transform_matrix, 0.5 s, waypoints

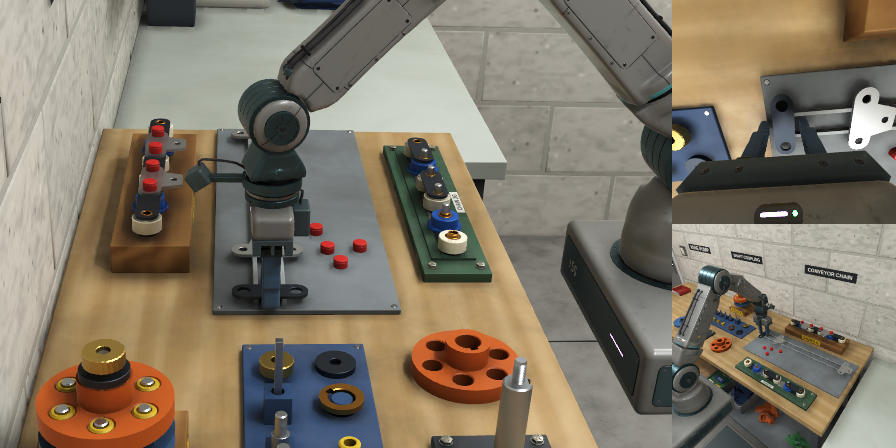R 595 69 17, 0 -1 -100, 0 -100 1, 43. Base. Camera 643 1259 698, -9 -89 -44, -100 8 5
matrix: 1.000 0.005 -0.003 0.595 0.005 -1.000 -0.006 0.069 -0.003 0.006 -1.000 0.017; gripper: 0.043
base: 0.000 0.000 0.000

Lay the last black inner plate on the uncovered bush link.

matrix: 1.000 -0.021 -0.004 0.592 -0.021 -1.000 -0.006 0.067 -0.004 0.006 -1.000 0.024; gripper: 0.000
